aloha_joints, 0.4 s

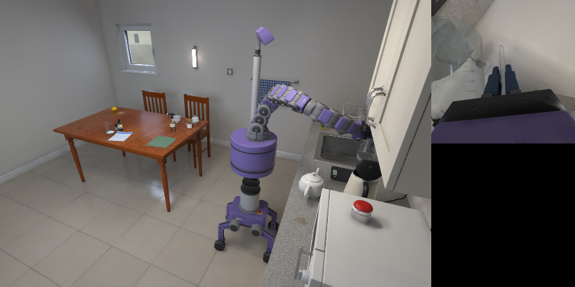R joints 3 11 31 15 21 17 -37, 682 -240 507, 82 40 -40, 4 66 75, 14. Torso joints 168. Base. Camera 243 -1625 1078, -28 85 -45, 95 31 -2
[0.046, 0.185, 0.537, 0.265, 0.369, 0.304, -0.647, 0.15, 0.168, 0.000, 0.000, 0.000]

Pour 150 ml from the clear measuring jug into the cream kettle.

[0.042, 0.187, 0.542, 0.259, 0.377, 0.311, -0.645, 0.00, 0.168, 0.000, 0.000, 0.000]
